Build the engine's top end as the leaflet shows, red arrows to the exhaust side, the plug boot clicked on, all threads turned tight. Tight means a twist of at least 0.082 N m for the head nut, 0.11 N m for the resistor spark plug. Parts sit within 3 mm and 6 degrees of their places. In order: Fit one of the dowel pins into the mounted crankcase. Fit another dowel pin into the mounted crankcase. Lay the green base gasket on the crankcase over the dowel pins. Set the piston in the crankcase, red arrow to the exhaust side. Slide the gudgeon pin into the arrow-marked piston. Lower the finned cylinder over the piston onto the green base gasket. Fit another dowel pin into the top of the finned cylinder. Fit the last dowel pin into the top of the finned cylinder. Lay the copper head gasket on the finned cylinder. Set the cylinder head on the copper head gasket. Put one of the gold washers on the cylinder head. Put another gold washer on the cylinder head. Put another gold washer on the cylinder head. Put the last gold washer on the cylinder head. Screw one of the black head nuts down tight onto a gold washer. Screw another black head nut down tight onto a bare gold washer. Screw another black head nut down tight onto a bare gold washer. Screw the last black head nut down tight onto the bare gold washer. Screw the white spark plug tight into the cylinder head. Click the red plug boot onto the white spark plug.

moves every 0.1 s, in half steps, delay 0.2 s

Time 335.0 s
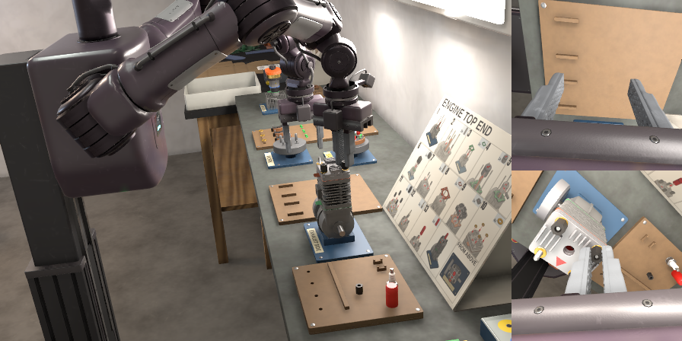C522 R535615527500600500569500428011e498525464 L519630594500600500600500508069e464534638

R499498498500604500500e501502504
R499498498502606499500e502502503
R498498497502606499500e502504503
R498498497500604500500e499500506
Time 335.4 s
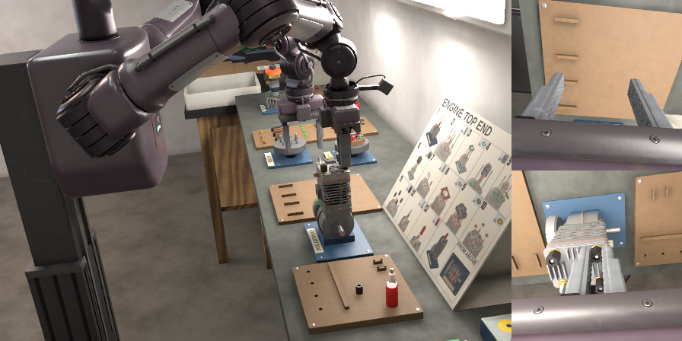C522 R535615527500600500496500400011e498526464 L519630594500600500600500508069e464534638

R498498497500604500500e502504503
R498498497500606500500e501502504
R498498497500606500500e501502504
R498498497500606500500e501500504
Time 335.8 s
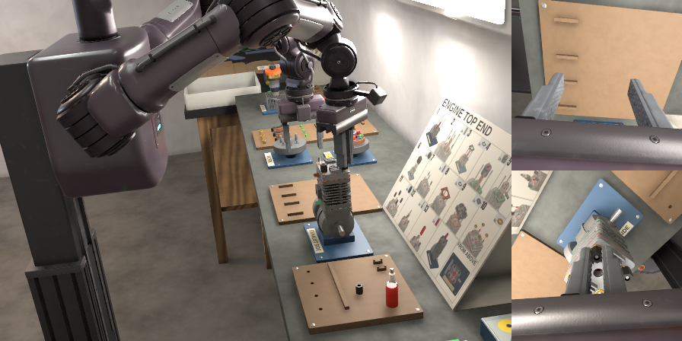C522 R535615527500600500425500434011e498526464 L519630594500600500600500508069e464534638

R498498497502606499500e502504503
R498498497502606499500e502504503
R498498497500606500500e499500506
R498498497500606500500e500500507
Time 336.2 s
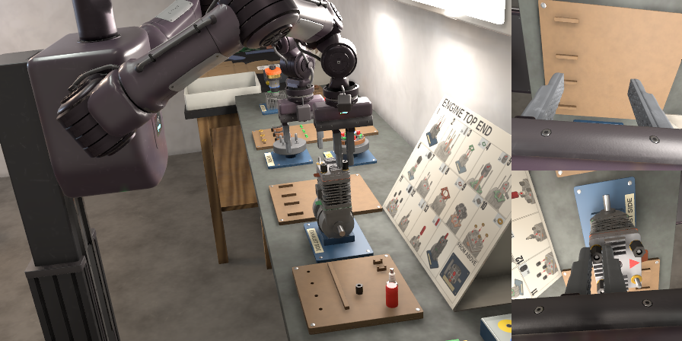C522 R535615527500600500400500508011e498526464 L519630594500600500600500508069e464534638

R498498497500606500500e499498506
R498498497502600499500
R499498498502562499500
R499498498501524502500e502502506
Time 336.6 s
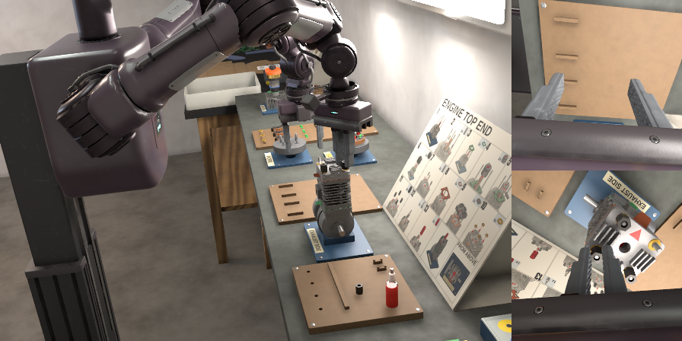C522 R535615527500600500436500576012e498525464 L519630594500600500600500508069e464534638

hold
hold
R499498498499500498510
R498498497499500498505
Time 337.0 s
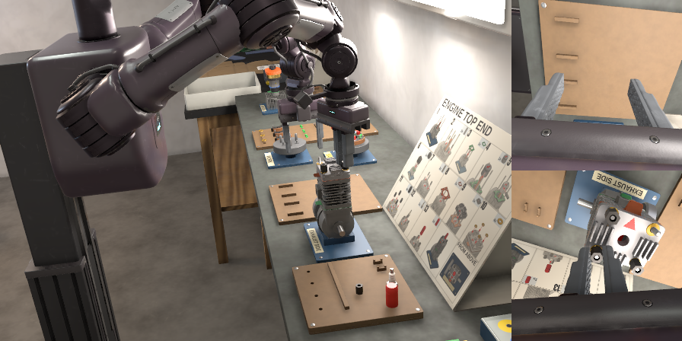C522 R535615527500600500451500587013e498526463 L519630594500600500600500508069e464534638

hold
hold
hold
hold
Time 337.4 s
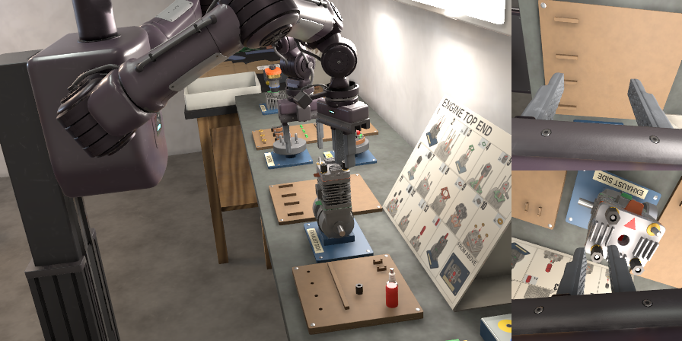C522 R535615527500600500451500587023e498526464 L519630594500600500600500508069e464534638

hold
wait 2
R496474495500496500500
R496454488500486500504e483472498
R496468465502458499500e480468480
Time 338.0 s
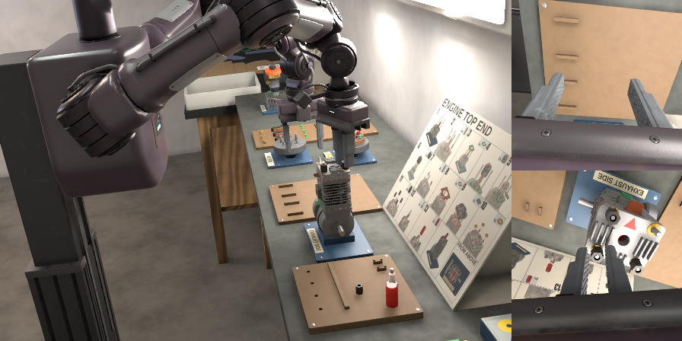C522 R535615527500600500451500587018e498526464 L519630594500600500600500508069e464534638

R495496444500428500500e482478463
R495518434501414502500e487488460
R496532435500410500500e488494464
R495542441500408500500e491498472
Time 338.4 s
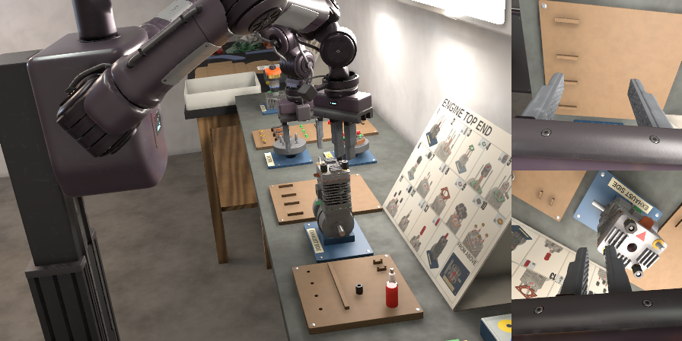C522 R535609520501600500426501568018e494520458 L519630594500600500600500508069e464534638

R496546445500406500500e500510470
R494546446500406500500e507528460
R493546445500408500500e512544453
R494546442499408498500e510548450
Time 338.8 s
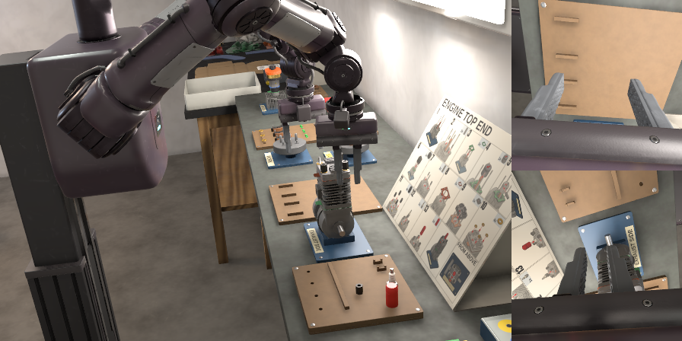C522 R534618507500600500400500504022e492519450 L519630594500600500600500508069e464534638

R496546442499408498500e506544455
R496546445500406500500e503544458
R495546444500406500500e500546457
R493548445500406500500e497548457
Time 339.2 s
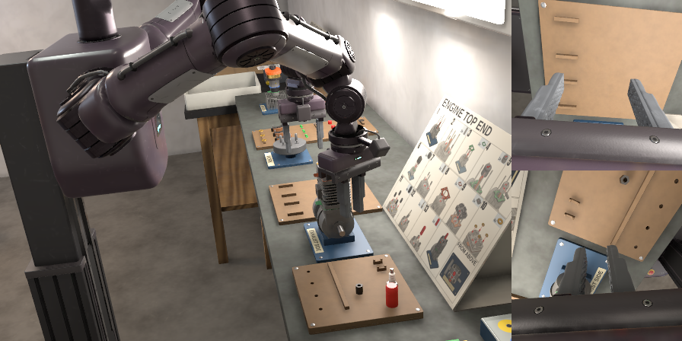C522 R533629495500600500421500438022e493529439 L519630594500600500600500508069e464534638

R494548446500408500500e495546461
R496546448499414498500e493538468
R496544455499424498500e495530476
R497542472500452500500e501534484
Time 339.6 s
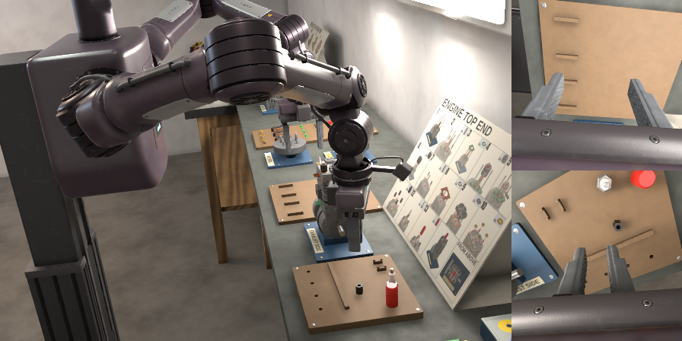C522 R532640483500600500481500402022e492539429 L519630594500600500600500508069e464534638

R497538490502480499500e505532494
R498522497
R499506498500498500500
hold
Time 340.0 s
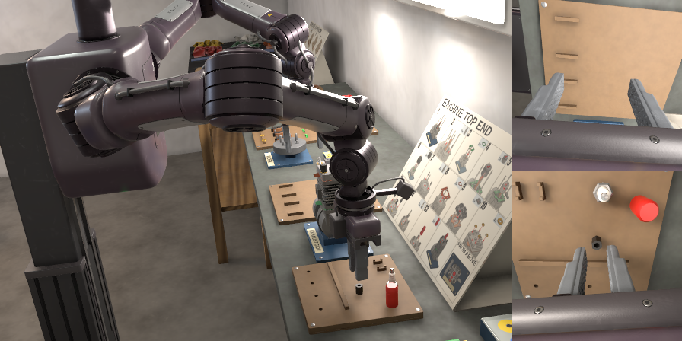C522 R532649476500600500519500402022e491546424 L519630594500600500600500508069e464534638

hold
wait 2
R498498501
R498496504
hold
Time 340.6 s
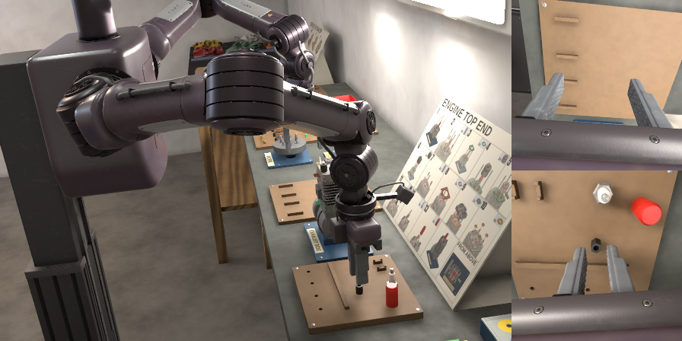C522 R532650476500600500520500402022e491546424 L519630594500600500600500508069e464534638

hold
R499500498
hold
R498508497
R498522497499500498500
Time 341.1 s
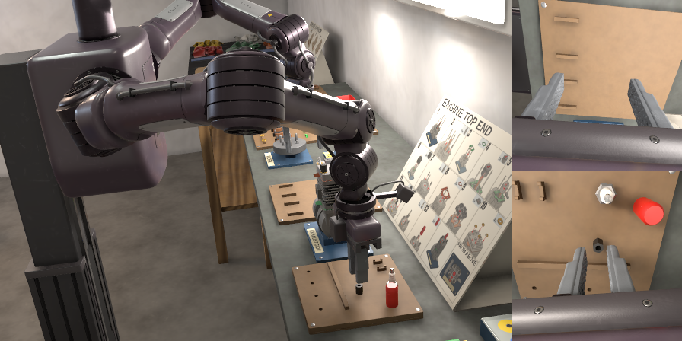C522 R532650477500600500520500402022e491546424 L519630594500600500600500508069e464534638

R496528498499498498500
R496524498
R499514498
hold
